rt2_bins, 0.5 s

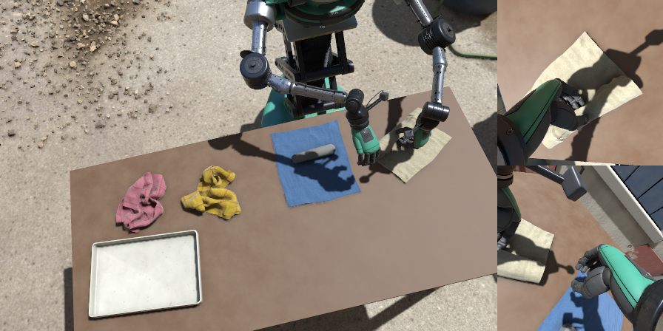R 616 -16 905, 0 0 -100, 97 25 -1, 24, tips 15 27 124, 21 66 125, 4 66 125, -13 67 122, -27 69 109. L 551 152 834, -60 -29 -74, -67 -32 67, 17, tips 15 -29 125, 21 -62 126, 4 -61 126, -13 -61 122, -28 -64 109. Base. Camera 1146 -445 2154, -42 3 -91, 21 97 -7

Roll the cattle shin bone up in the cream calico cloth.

0 128 128 128 128 128 128 191 128 128 128 128 128 128 128 128 128 128 128 128 128 128 128 126 126 125 128 128 128 255 129 118 124 127 134 126 128 133 127 128 135 128 128 133 128 128 128 128
